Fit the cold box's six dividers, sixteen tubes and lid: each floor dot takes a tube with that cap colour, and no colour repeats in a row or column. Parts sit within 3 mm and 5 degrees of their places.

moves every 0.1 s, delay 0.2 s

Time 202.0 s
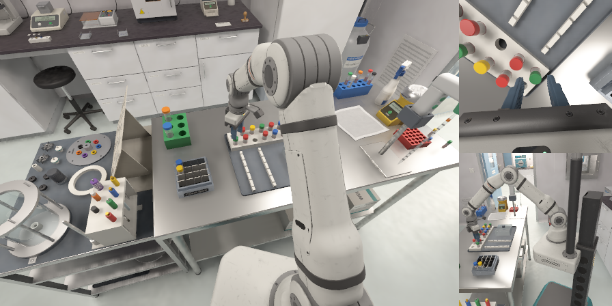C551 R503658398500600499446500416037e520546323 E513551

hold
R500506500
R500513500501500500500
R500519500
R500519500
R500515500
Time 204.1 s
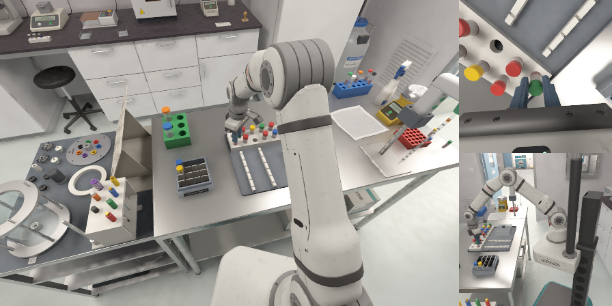C551 R503664398500600500446500416021e519549326 E513551

R483464484
R473473474
R465485466
R461494462499499500500
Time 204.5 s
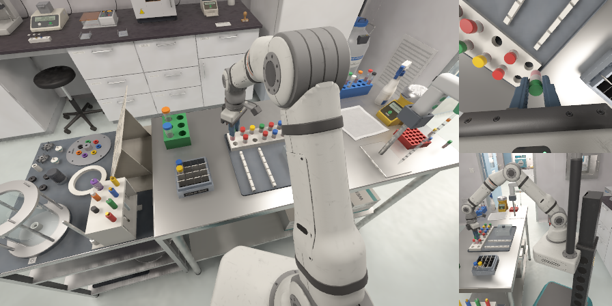C551 R498650394500600500446500416021e519542319 E513551

R460496462
R460497462
R460497462500499500500
R460496462
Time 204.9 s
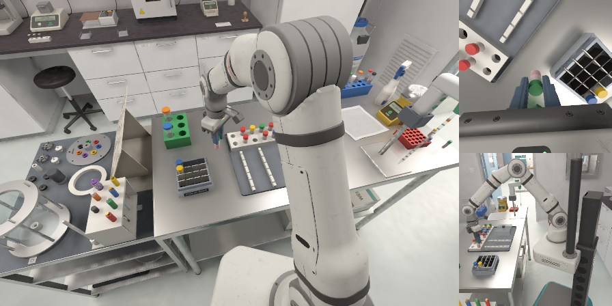C551 R480647377501600500447500415021e512535307 E513551

R460496462
R461496463499499501500
R463497464
R468497470
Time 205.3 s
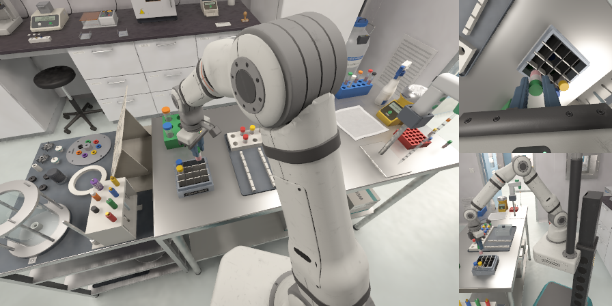C551 R465646364501600500447501415021e507533301 E513551

R476498477
R485499486
R492499493
hold
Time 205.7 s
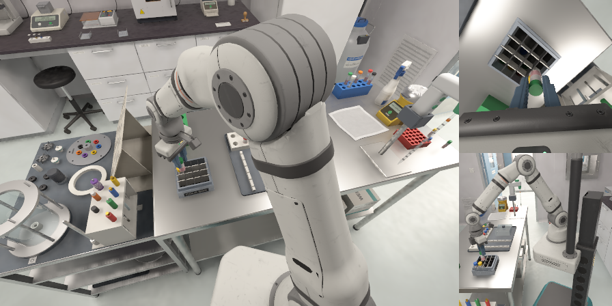C551 R453645352500600500448500415021e502532295 E513551

hold
hold
R501508499500499500500
R501517499
R501523499
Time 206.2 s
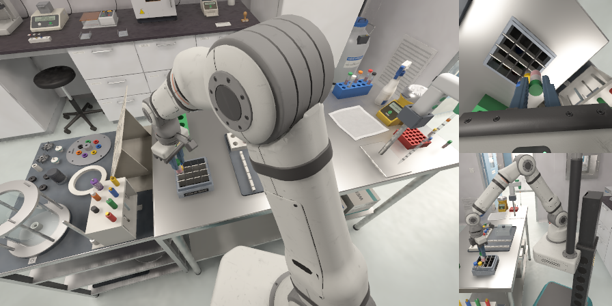C551 R452645351500600499448500415021e502532294 E513551

R500523501
R500525500
R500525500
R500522500
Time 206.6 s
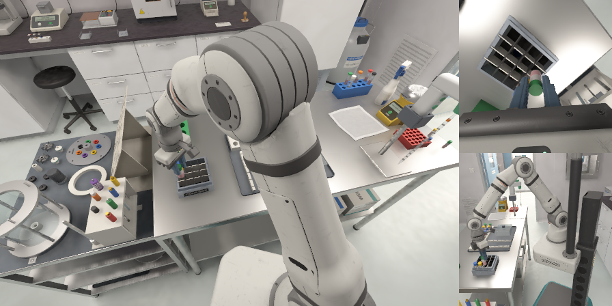C551 R452654351500600499449500414021e498535298 E513551

R500515500
R500509500
R500505500
R500503500
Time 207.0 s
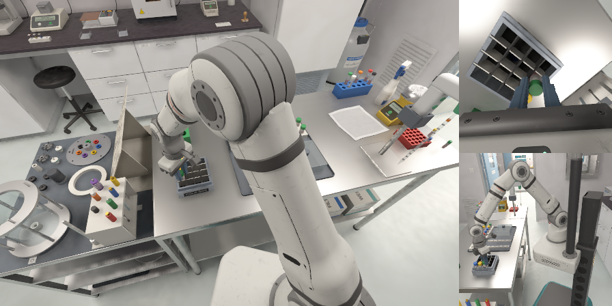C551 R452662351500600499449500414021e496538301 E513551

hold
hold
R500501500500500500510
R500501500500500500507
hold
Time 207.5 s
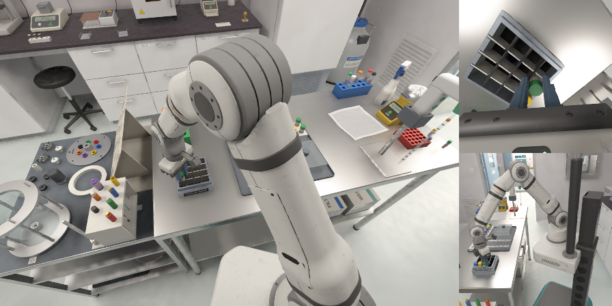C551 R452663351500600500449500414021e495538301 E513551

hold
R500494499
R501485499
R508479506
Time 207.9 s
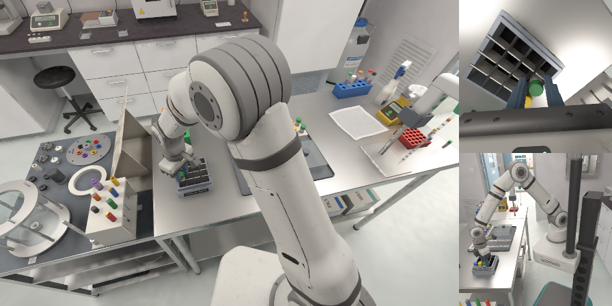C551 R452663351500600500449500414028e496538301 E513551

R520480517
R533488528500501500509
R541496535
R545501537
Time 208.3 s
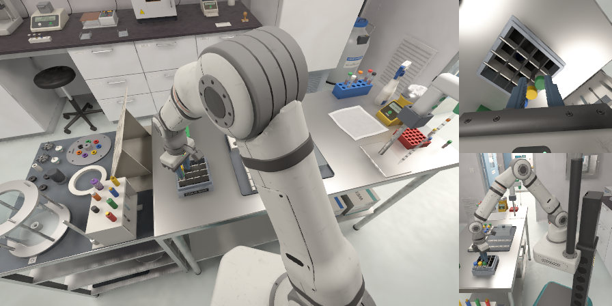C551 R456656354500600500449500414028e500536300 E513551

R546502537
R546502538
R546502538500501499500
R546503538
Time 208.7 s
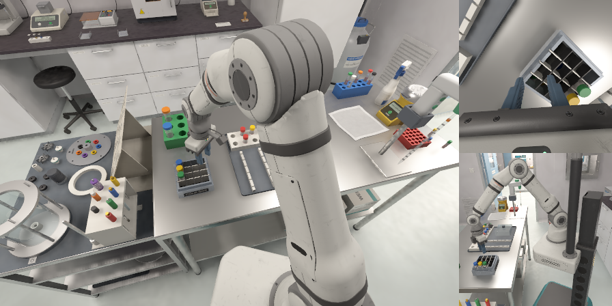C551 R476656370499600499448499414037e510537308 E513551

R545502538501501500500
R545502537501501500500
R545502537
R541503534
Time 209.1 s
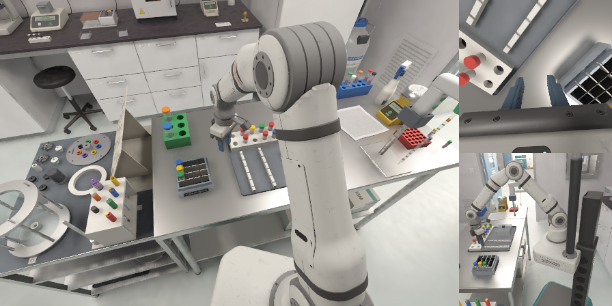C551 R495657385499600499447499415037e518541317 E513551

R534502529
R524501520
R514500511
R507500505
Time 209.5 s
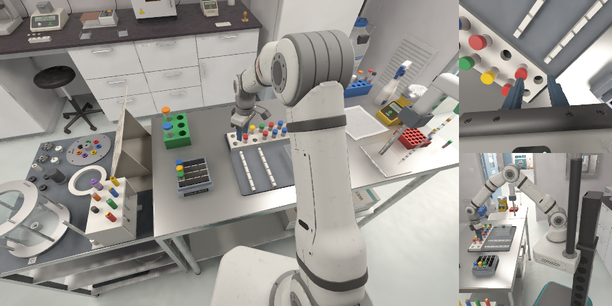C551 R511658398500600499447499415037e524545324 E513551

hold
hold
R499500499500501500500
hold
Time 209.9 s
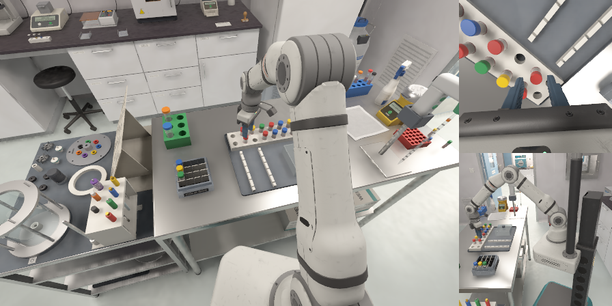C551 R514658400500600500447500415037e525546325 E513551

hold
R500506500
R499512500
R499518500500500499500
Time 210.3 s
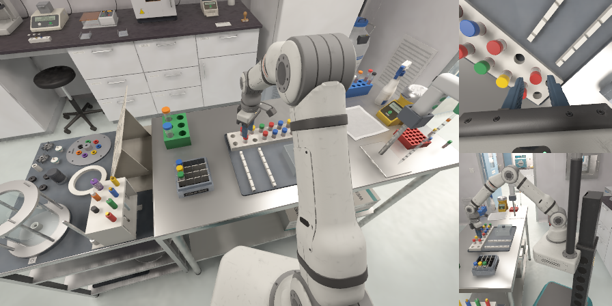C551 R514658400500600500446500416037e525546325 E513551

R499519500
R500515500
R500509500501500500480
R501504500
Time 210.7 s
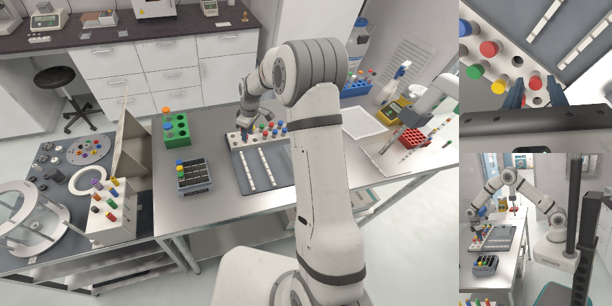C551 R513664400501600499446500416037e525549327 E513551

R500502500
hold
hold
hold
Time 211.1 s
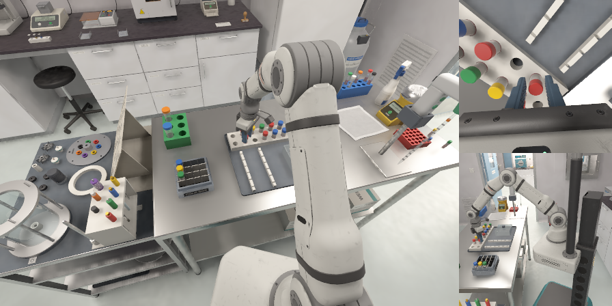C551 R513667400501600500446501416022e524550328 E513551

hold
R500500499500500500495
hold
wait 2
R500494500
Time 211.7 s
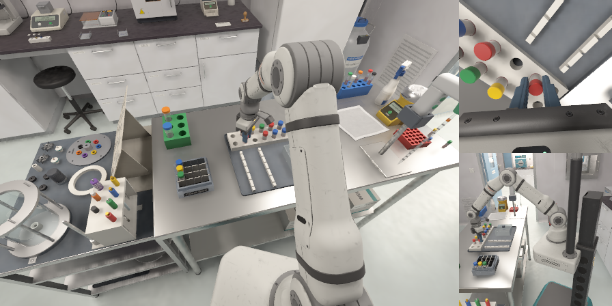C551 R513667400501600500446501416021e524550328 E513551

R500487500
R500477500
R499471498
R492465492
R483464484
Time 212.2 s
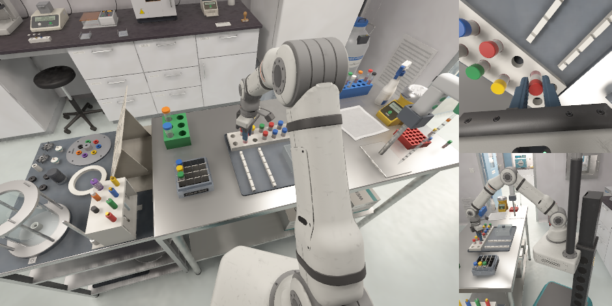C551 R513662400501600500446501416021e525548326 E513551

R472473473
R465486465499499500500
R461495462
R460497462
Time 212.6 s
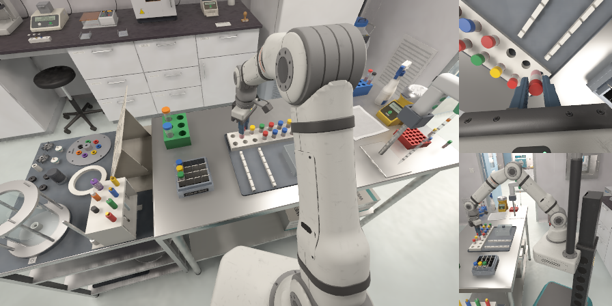C551 R507649394501600501446501416021e523540317 E513551

R460497461
R459496461499499501500
R459497461
R460497461
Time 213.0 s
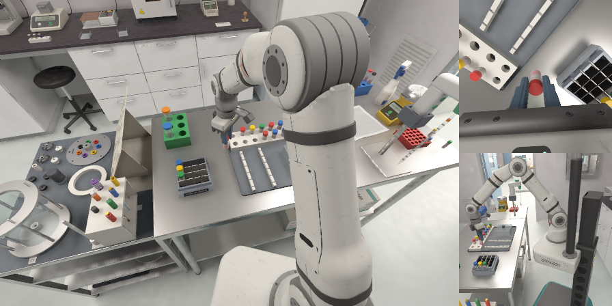C551 R490647379501600500447501415021e516534308 E513551

R461497461
R460496461
R460497462499499500500
R461497463
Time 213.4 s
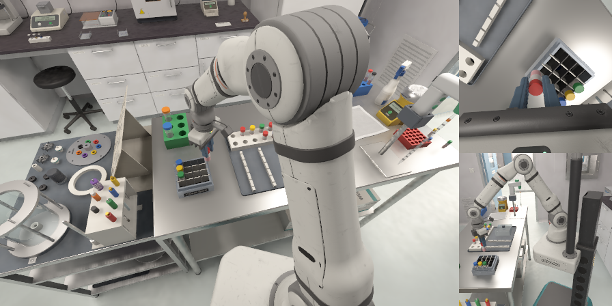C551 R472646361501600500447500415021e509530297 E513551

R468498469
R476498476500499501500
R485498486
R492499493
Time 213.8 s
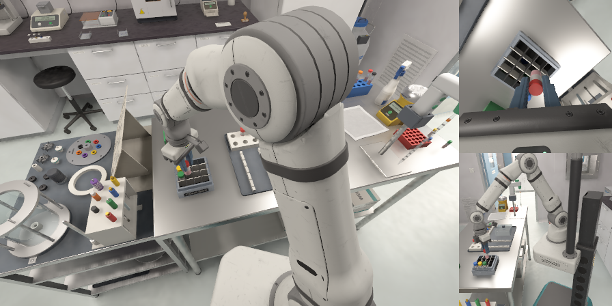C551 R457645348501600499448500414021e504529291 E513551

hold
hold
R500500500
hold
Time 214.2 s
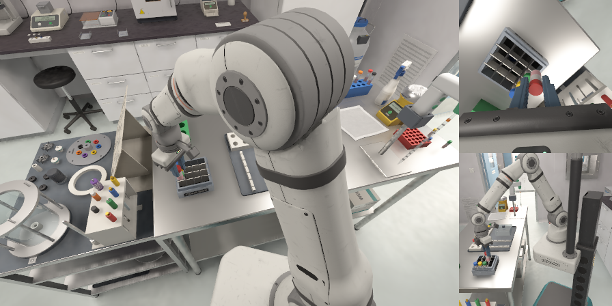C551 R454645345500600499449499414021e504529290 E513551

R500501500
R500508500
R500516500500501499500
R500522499
R500524500
R501525500
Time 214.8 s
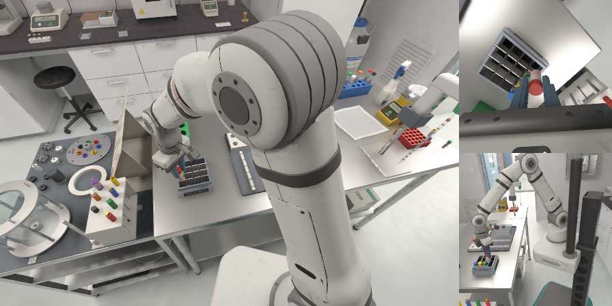C551 R454649345501600499448500415021e501531293 E513551

R500525500
R500521500
R500515500
R500510500
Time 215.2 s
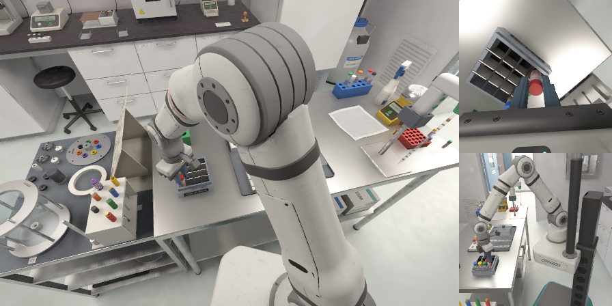C551 R454658345501600499448500415021e498534296 E513551

R500506500
hold
hold
R500501500500500500510
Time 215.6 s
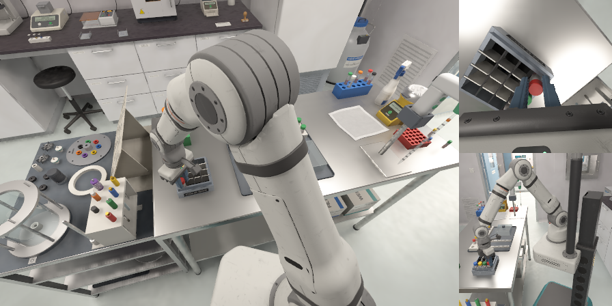C551 R454663345501600499448500415021e496536298 E513551

R500501500500500500507
hold
hold
R500498499
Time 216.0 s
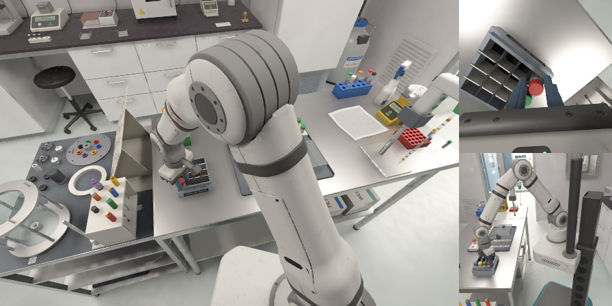C551 R454663345501600499448500415028e496536298 E513551

R500489499
R502481502
R511479514
R522484526500500500509
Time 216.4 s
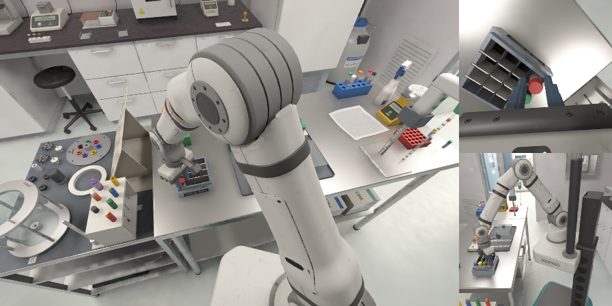C551 R454659345501600499448500415028e498535296 E513551

R531491538
R535498542
R537502544501501500500
R537502544
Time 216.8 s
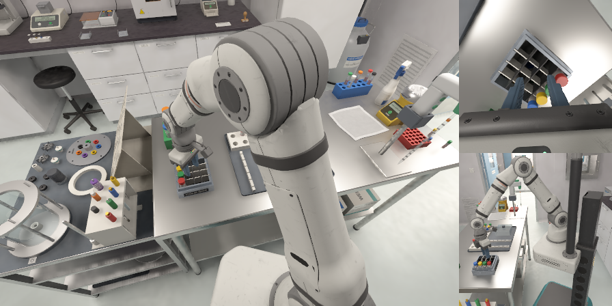C551 R465655358501600499448500415037e504534301 E513551

R537502544
R537502544
R537502545
R537502545
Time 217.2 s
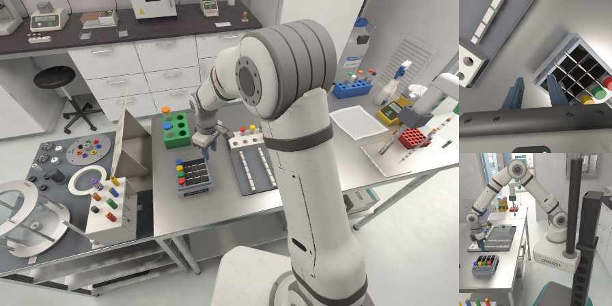C551 R481656376500600500447500415037e510538311 E513551

R537502544
R537502544501501500500
R537501544
R536502543
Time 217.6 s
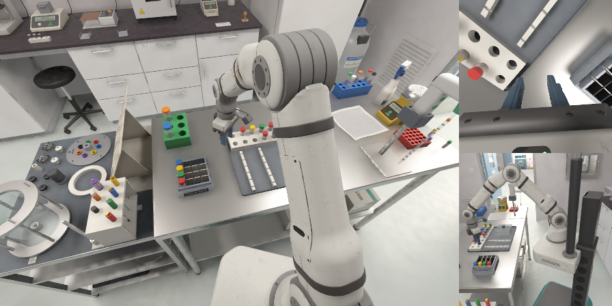C551 R496657394500600500447500415037e517544321 E513551

R530502536
R523501528
R514500517
R508500509
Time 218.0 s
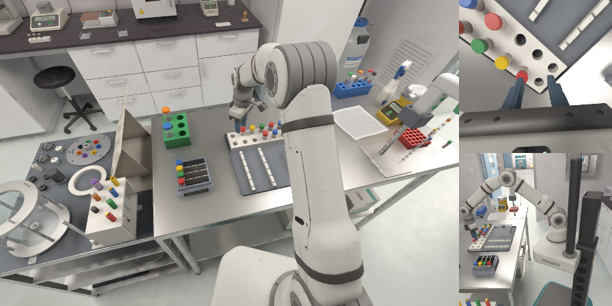C551 R508658408500600500447500415037e522550328 E513551

hold
hold
hold
hold
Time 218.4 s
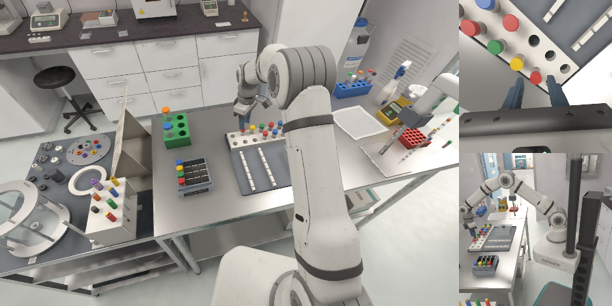C551 R511658411500600500447500415037e524553331 E513551

R500506501500501500500
R500512501499501500500
R500518501
R500520500
R500515499
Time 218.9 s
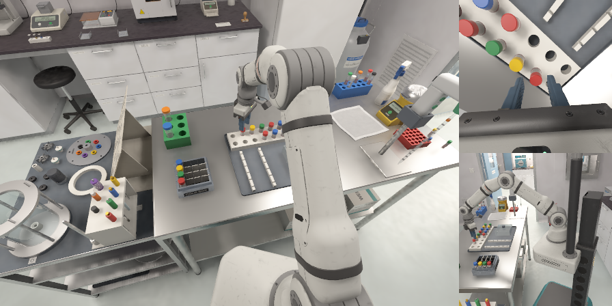C551 R511660412500600500446500416037e524554332 E513551

R500509499500500500480
R500504500
R500502500
hold
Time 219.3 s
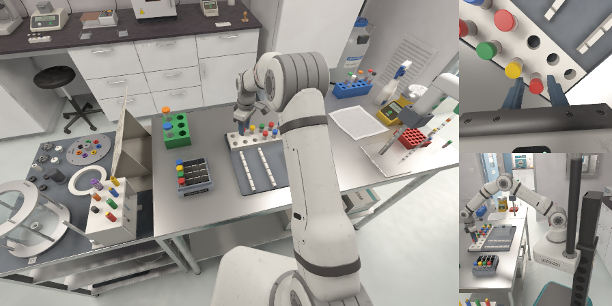C551 R511666412500600499446500416037e523557334 E513551

hold
hold
R500500500500500500495
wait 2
R500494500
R500487500
R500477499
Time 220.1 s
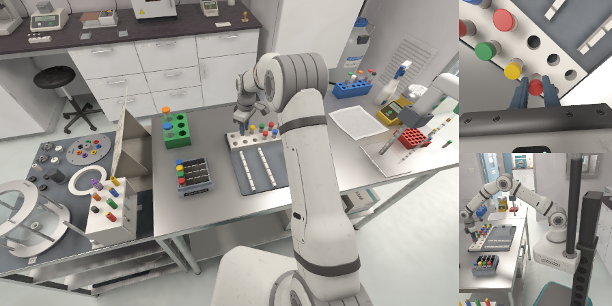C551 R511667412500600499446500416021e523558334 E513551

R498471498
R491465492
R481464484
R469473474
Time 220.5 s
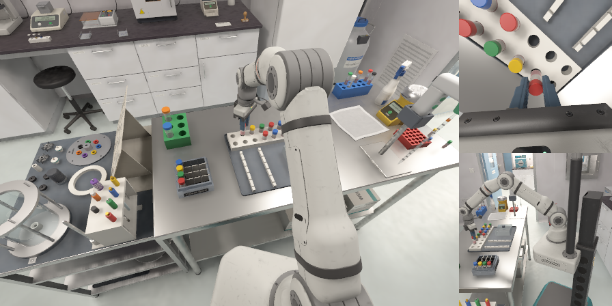C551 R511659411500600499446500416021e524554331 E513551

R461485468
R457495464500499500500
R457496464
R457496463
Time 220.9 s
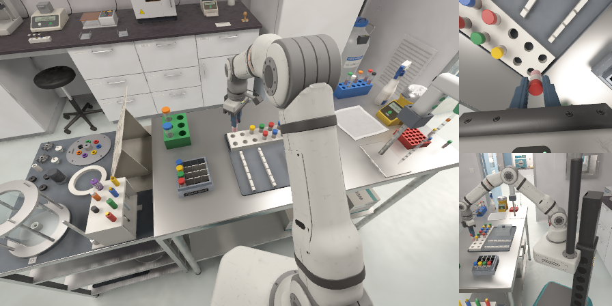C551 R497648401501600500446500416021e517544320 E513551

R457497463
R456497463499499501500
R457497464
R457496464500499500500
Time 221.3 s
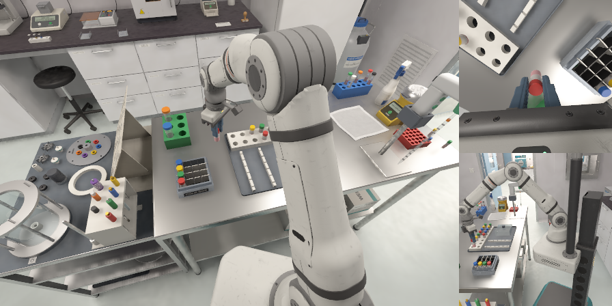C551 R482647388501600500447501415021e512540314 E513551

R458497465500499500500
R464496470
R473498477
R484499486
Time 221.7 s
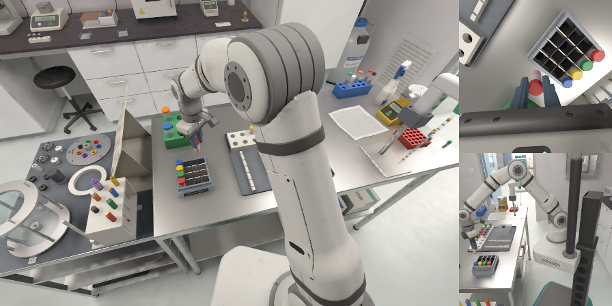C551 R464645373501600500448501415021e505537306 E513551

R491499492
hold
hold
R500500500
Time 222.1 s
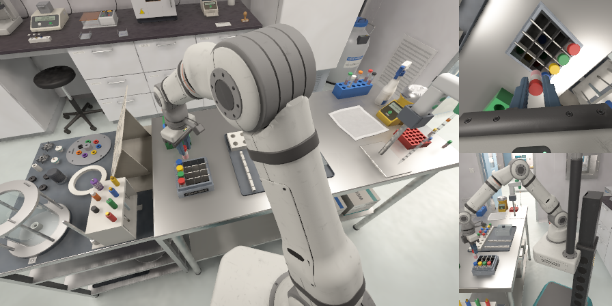C551 R455645366500600500448500415021e501536302 E513551

hold
R500501500
R500508500500499499500
R500516500
R500522500
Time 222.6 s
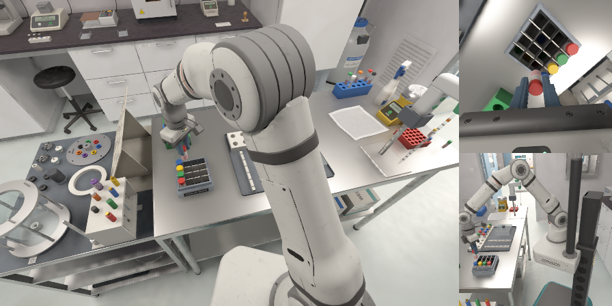C551 R455646366501600500448500414021e501537303 E513551

R501524500
R501525500
R500525500
R500521500
